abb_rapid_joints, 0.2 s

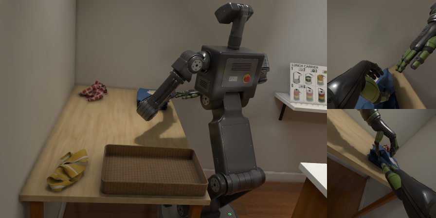R joints 54 47 -91 109 -142 21 -161, 420 -55 27, 18 21 -96, 45 85 27, 30, tips 55 104 75, 27 144 97, 4 153 102, -18 145 97, -40 123 85. L joints 3 39 -41 123 -23 -37 57, 444 98 89, 56 -24 -79, -75 27 -61, 48, tips 15 -15 124, 21 -78 125, 4 -79 125, -13 -79 122, -27 -81 109. Torso joints 443. Base. Camera -1130 977 722, 81 -45 -38, -43 -89 13
T_ROB_R: MoveAbsJ [54.0,47.4,-91.5,108.5,-142.2,20.6,-161.1], vmax, fine, tool0;
T_ROB_R: g_MoveTo 29.7;
T_ROB_R: Set_thumb [55.3,103.7,74.5];
T_ROB_R: Set_index [27.0,143.5,96.8];
T_ROB_R: Set_middle [3.8,153.2,102.2];
T_ROB_R: Set_ring [-17.5,145.1,97.2];
T_ROB_R: Set_little [-39.8,122.8,84.9];
T_ROB_L: MoveAbsJ [3.0,38.7,-41.3,122.8,-22.7,-36.7,57.3], vmax, fine, tool0;
T_ROB_L: g_MoveTo 48.4;
T_ROB_L: Set_thumb [15.3,-15.1,124.2];
T_ROB_L: Set_index [21.1,-78.2,125.1];
T_ROB_L: Set_middle [4.3,-78.9,124.9];
T_ROB_L: Set_ring [-12.7,-79.3,121.9];
T_ROB_L: Set_little [-27.2,-80.5,109.1];
Set_torso [443.0];
Set_base [0.0,0.0,0.0];

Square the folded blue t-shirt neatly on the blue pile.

T_ROB_R: g_MoveTo 29.4;
T_ROB_R: Set_thumb [55.9,103.7,74.9];
T_ROB_R: Set_index [27.0,143.7,96.6];
T_ROB_R: Set_middle [3.9,153.3,102.0];
T_ROB_R: Set_ring [-17.3,144.4,97.8];
T_ROB_R: Set_little [-40.2,122.4,85.0];
T_ROB_L: MoveAbsJ [2.4,39.2,-41.0,123.1,-23.1,-36.3,57.7], vmax, fine, tool0;
T_ROB_L: g_MoveTo 41.8;
T_ROB_L: Set_thumb [15.3,-18.8,124.2];
T_ROB_L: Set_index [21.1,-73.7,125.1];
T_ROB_L: Set_middle [4.3,-74.8,124.9];
T_ROB_L: Set_ring [-12.7,-73.8,121.9];
T_ROB_L: Set_little [-27.2,-75.6,109.1];
